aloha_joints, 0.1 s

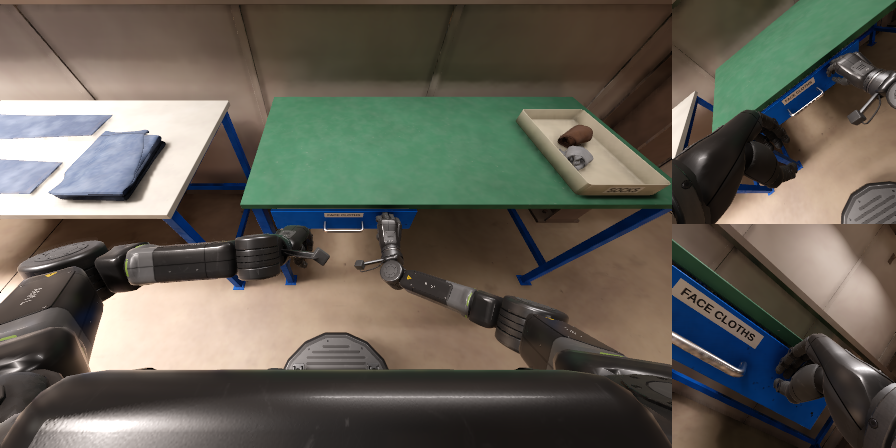R joints 28 29 -74 76 -68 -56 123, 537 -158 748, 76 0 -65, 65 -1 76, 6, tips 15 36 124, 21 57 125, 4 57 126, -13 58 122, -28 60 110. L joints 52 43 -83 134 21 -83 84, 340 80 882, -2 -12 -99, -99 12 0, 32, tips 15 -23 124, 21 -70 125, 4 -70 125, -13 -71 122, -27 -73 109. Torso joints 334. Base. Head 0 54. Camera 70 0 1415, 57 0 -82, 0 -100 0
[0.911, 0.752, -1.441, 2.342, 0.366, -1.445, 1.461, 0.33, 0.015, -0.023, 0.124, 0.021, -0.070, 0.125, 0.004, -0.070, 0.125, -0.013, -0.071, 0.122, -0.027, -0.073, 0.109, 0.486, 0.513, -1.300, 1.319, -1.184, -0.977, 2.153, 0.06, 0.015, 0.036, 0.124, 0.021, 0.057, 0.125, 0.004, 0.057, 0.126, -0.013, 0.058, 0.122, -0.028, 0.060, 0.110, 0.334, 0.000, 0.000, 0.000, 0.000, 0.948]

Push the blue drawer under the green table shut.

[0.911, 0.752, -1.440, 2.341, 0.367, -1.444, 1.460, 0.33, 0.015, -0.023, 0.124, 0.021, -0.070, 0.125, 0.004, -0.070, 0.125, -0.013, -0.071, 0.122, -0.027, -0.073, 0.109, 0.498, 0.504, -1.297, 1.296, -1.182, -0.960, 2.160, 0.08, 0.015, 0.036, 0.124, 0.021, 0.058, 0.125, 0.005, 0.060, 0.127, -0.013, 0.058, 0.122, -0.028, 0.060, 0.110, 0.334, 0.000, 0.000, 0.000, 0.000, 0.948]
